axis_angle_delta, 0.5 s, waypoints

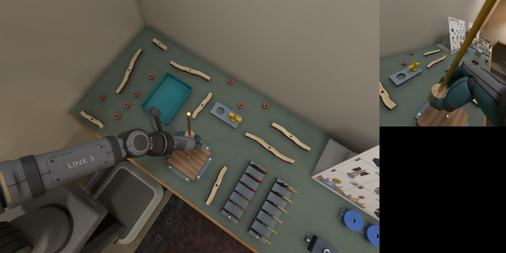R 543 -196 170, 41 10 -90, 23 -97 0, 26, tips 13 18 105, 18 57 105, 4 57 105. Base. Camera 460 -251 729, 19 13 -97, 57 -82 0

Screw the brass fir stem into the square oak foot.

position: -1.2 -0.8 -1.2; rotation: 0.00 0.00 1.00 4.9; gripper: 1.2; thumb: 0.3 2.0 -0.6; index: -0.1 -1.4 -0.5; middle: 0.0 -0.5 -0.1
base: -0.1 0.0 0.0
